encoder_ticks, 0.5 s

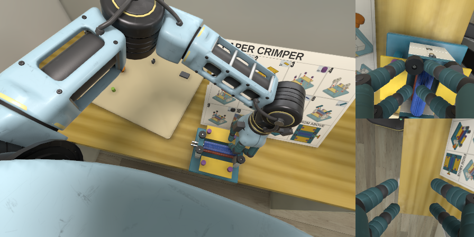R joints 101 91 -75 130 107 -110 28, 323 -343 305, 0 0 -100, 97 24 0, 40, tips 19 -28 131, 19 28 131, -19 28 131, -19 -28 132. L joints 95 -7 -109 91 -84 75 -70, 333 -95 98, -2 8 -100, -97 -25 0, 20, tips 19 18 131, 19 -19 131, -19 -10 130, -19 9 131. Torso joints 758. Base. Head 19 63. Camera 112 18 597, 43 15 -89, 33 -94 0
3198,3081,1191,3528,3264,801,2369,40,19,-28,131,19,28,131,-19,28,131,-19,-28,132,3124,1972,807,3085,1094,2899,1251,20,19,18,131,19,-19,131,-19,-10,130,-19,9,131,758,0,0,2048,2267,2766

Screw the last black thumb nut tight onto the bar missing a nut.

3198,3082,1190,3528,3264,801,2368,40,19,-28,131,19,28,131,-19,28,131,-19,-28,132,3121,1969,809,3080,1032,2892,515,0,19,-17,110,19,29,94,-19,30,96,-19,-32,95,758,0,0,2048,2267,2766
